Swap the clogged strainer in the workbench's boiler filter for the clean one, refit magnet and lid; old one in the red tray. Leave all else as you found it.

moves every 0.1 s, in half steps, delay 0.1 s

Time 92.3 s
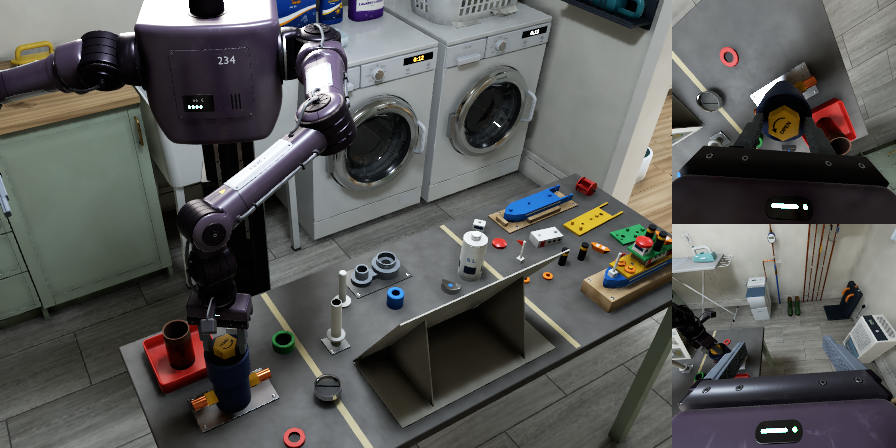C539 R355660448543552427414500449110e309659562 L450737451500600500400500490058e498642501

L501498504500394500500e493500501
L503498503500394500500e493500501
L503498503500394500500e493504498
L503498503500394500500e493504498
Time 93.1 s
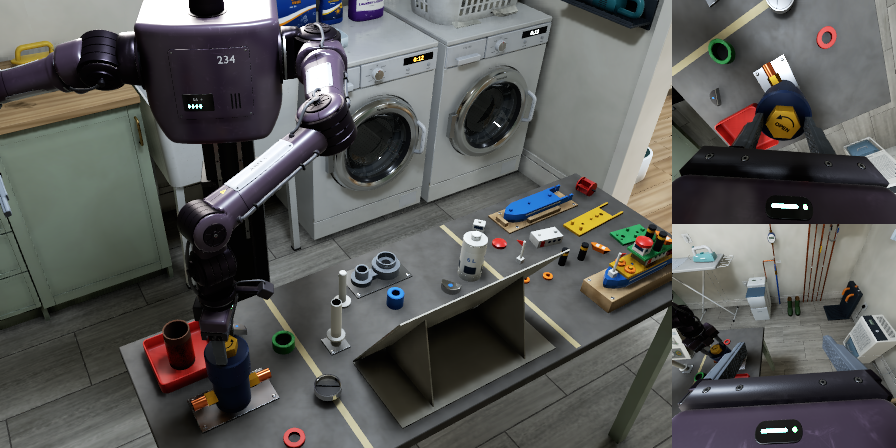C539 R355660448543552427414500449110e309659562 L450737451500600500514500401058e499642501

L503498503500394500500e493502498
L503498503500394500500e493504498
L501498504500394500500e492504496
L501498504500394500500e492500499
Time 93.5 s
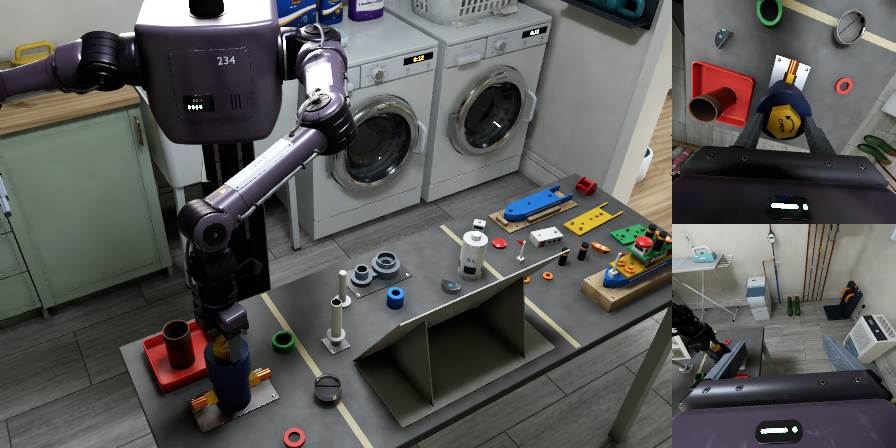C539 R355660448543552427414500449110e309659562 L450737451500600500581500441058e499642501

L501498504500402500500
L503498503500438500500e493508498
hold
L501498502
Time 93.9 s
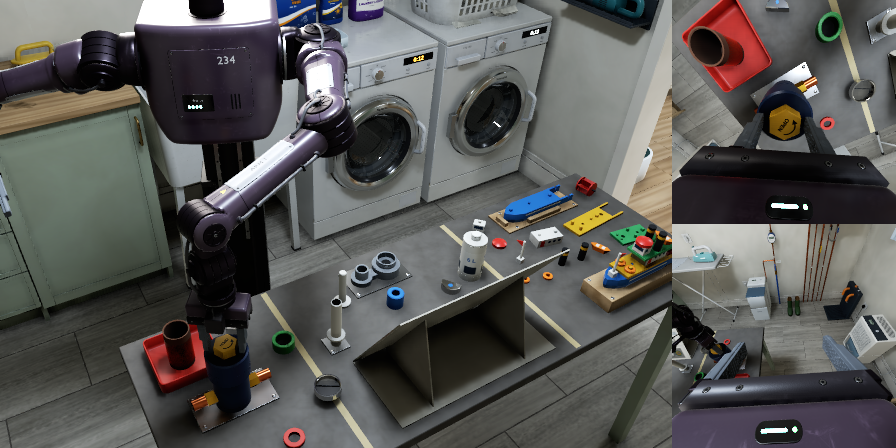C539 R355660448543552427414500449110e309659562 L450737451500600500600500495058e499642501

hold
L503500503500500500460
L503498503500500500460
L503498503500500500460
L503498503498500501460
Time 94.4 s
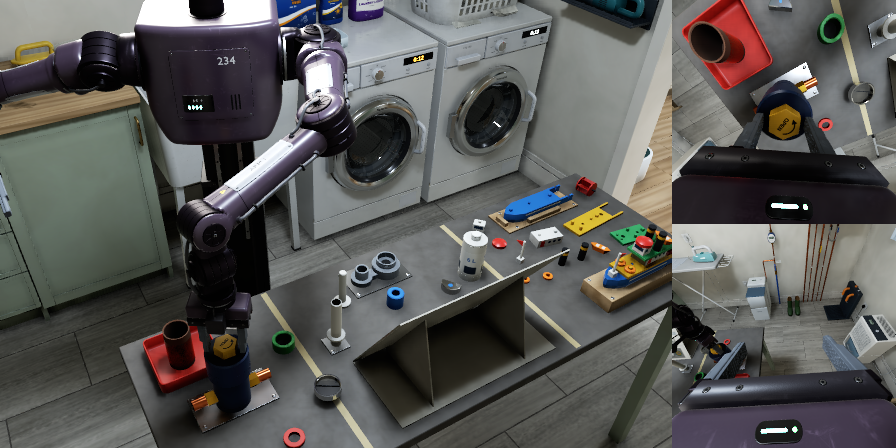C539 R355660448543552427414500449110e309659562 L450737451500600500600500495048e499642501

L501498504498500501460
L501498504500500500490
L501498504500508500490
L501498504500544500490
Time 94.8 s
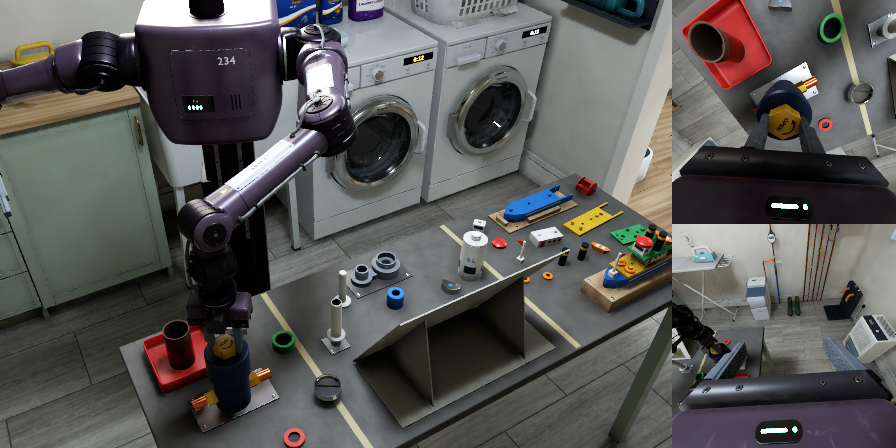C539 R355660448543552427414500449110e309659562 L450737451500600500600500494040e499642501

L501498504500584500500
L501500504500602500500e483474499
L501500504500606500500
L501500504500606500500
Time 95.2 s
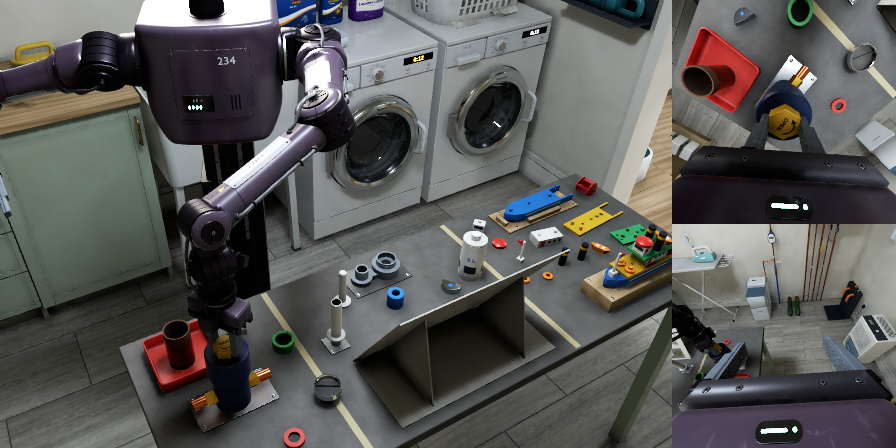C539 R355660448543552427414500449110e309659562 L450737451500600500577500437040e497637501

L503500503500606500500
L503500503500606500500e480476501
L503500503500606500500
L503500503500606500500e490494501
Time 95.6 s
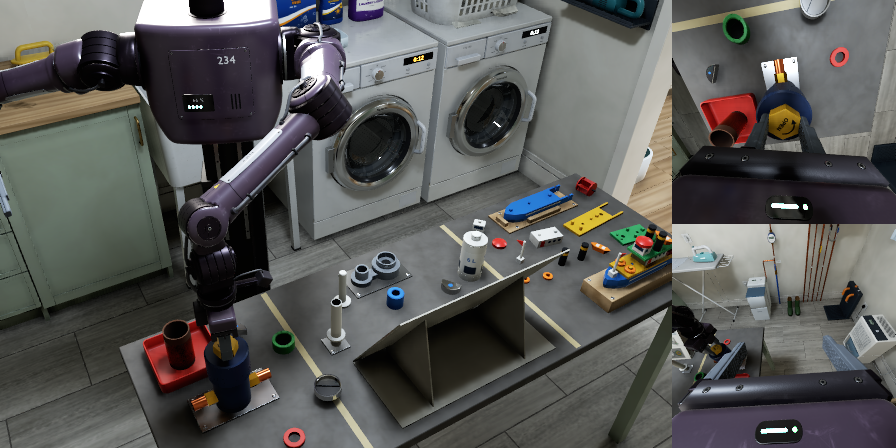C539 R355660448543552427414500449110e309659562 L450737451500600500508500400040e494631501

L501500502500606500500e494506500
L501500502500606500500e492506499
L501500502500604500500e492504499
L501500502500606500500e494504500
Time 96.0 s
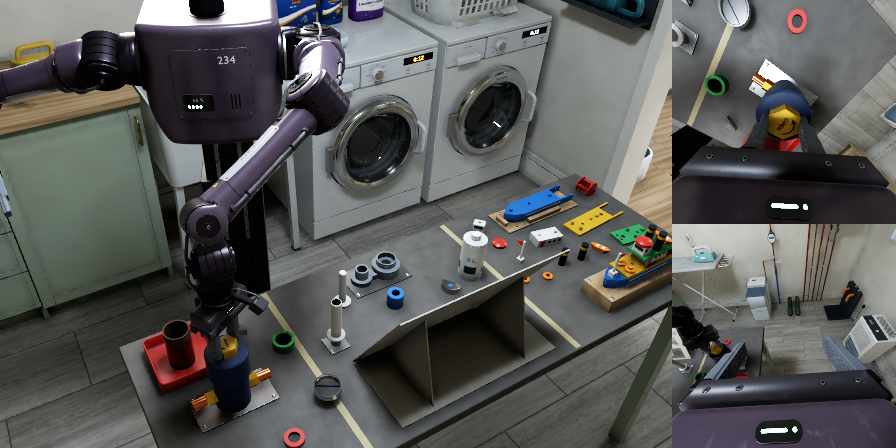C539 R355660448543552427414500449110e309659562 L450737451500600500441500419040e494631501

L501500502500606500500e494506500
L501500502500606500500e494502500
L501500502500606500500e492504499
L500500500500606500500e492504499
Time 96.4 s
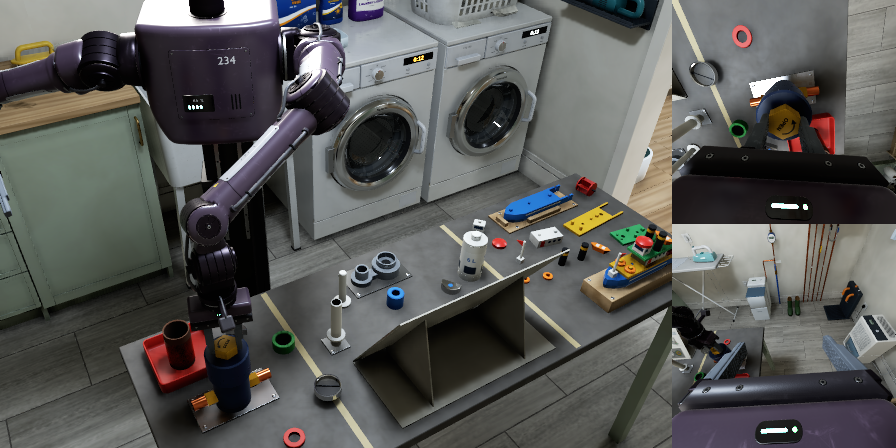C539 R355660448543552427414500449110e309659562 L450737451500600500400500496040e494631501

L500500500500606500500e492506499
L500500500500606500500e492508499
L500500500500606500500e494506500
L500500500500606500500e494502500
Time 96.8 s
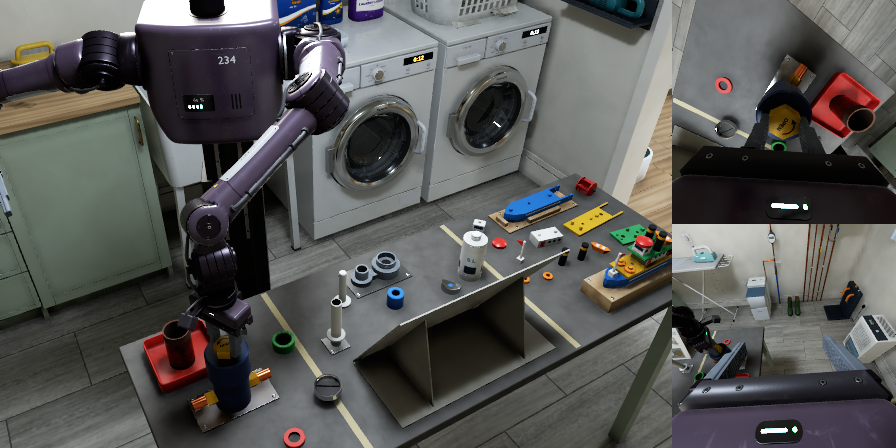C539 R355660448543552427414500449110e309659562 L450737451500600500428500569040e494631501

L498500501500606500500e492504499
L498500501500606500500e492504499
L498500501500604500500e494504500
L498500501500606500500
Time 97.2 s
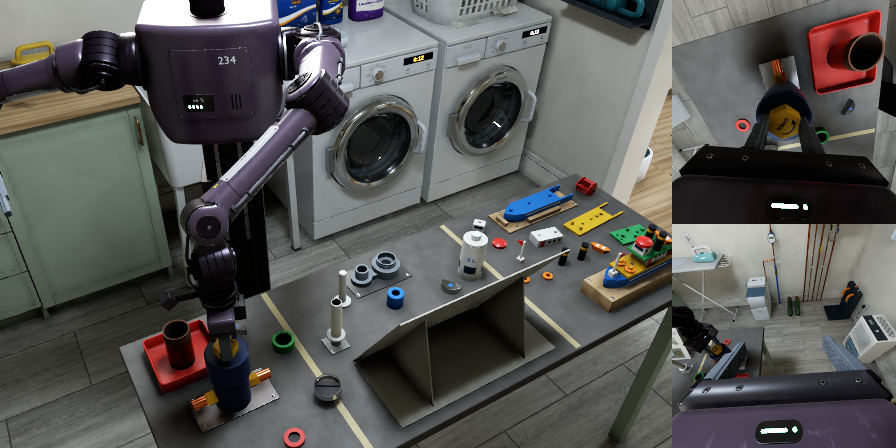C539 R355660448543552427414500449110e309659562 L450738451500600500500500600040e494631501

L498500501500598500500
L500500503500562500500
L500500503500522500500
hold
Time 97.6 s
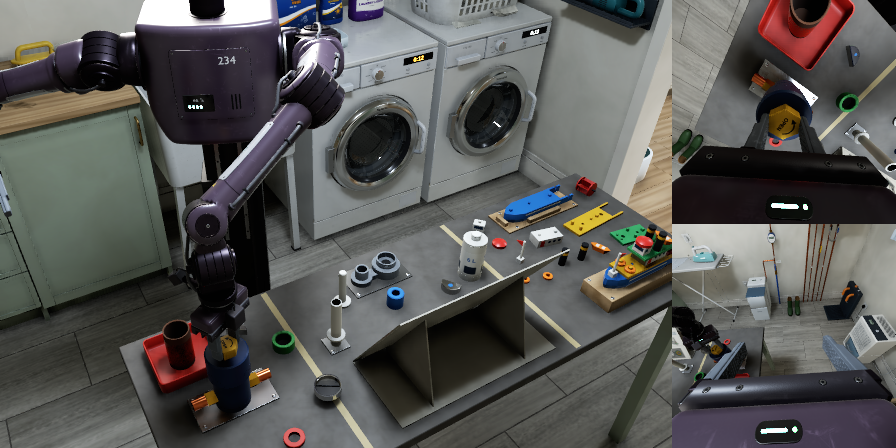C539 R355660448543552427414500449110e309659562 L450738451500600500553500585040e492628502

hold
L500498503500500500518
hold
hold
hold
